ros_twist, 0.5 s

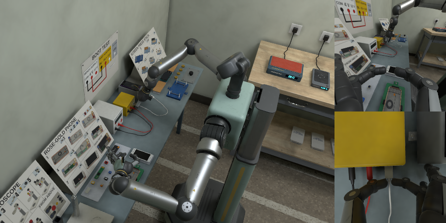R 630 -168 34, 33 -1 -94, 4 -100 2, 6, tips 0 -14 128, 23 81 143, 0 10 131, -23 78 145. L 451 344 190, 23 -95 -21, -97 -23 -2, 16, tips 0 18 129, 23 -102 129, 0 -16 131, -23 -102 129. Base. Camera -1 1288 1473, 21 -70 -68, -93 -36 9

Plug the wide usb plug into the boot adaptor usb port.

right_twist: {linear: {x: 0.000, y: -0.001, z: 0.022}, angular: {x: 0.00, y: 0.00, z: 0.00}}
right_gripper: {position: 0.018}
right_thumb: {thumb_x: 0.000, thumb_y: 0.001, thumb_z: 0.000}
right_index: {index_x: 0.000, index_y: 0.044, index_z: -0.031}
right_middle: {middle_x: 0.000, middle_y: 0.005, middle_z: 0.000}
right_ring: {ring_x: 0.000, ring_y: 0.038, ring_z: -0.026}
left_twist: {linear: {x: 0.000, y: 0.000, z: 0.000}, angular: {x: 0.00, y: 0.00, z: 0.00}}
left_gripper: {position: 0.016}
left_thumb: {thumb_x: 0.000, thumb_y: 0.000, thumb_z: 0.000}
left_index: {index_x: 0.000, index_y: 0.000, index_z: 0.000}
left_middle: {middle_x: 0.000, middle_y: 0.000, middle_z: 0.000}
left_ring: {ring_x: 0.000, ring_y: 0.000, ring_z: 0.000}
cmd_vel: {linear: {x: 0.000, y: 0.000}, angular: {z: 0.000}}
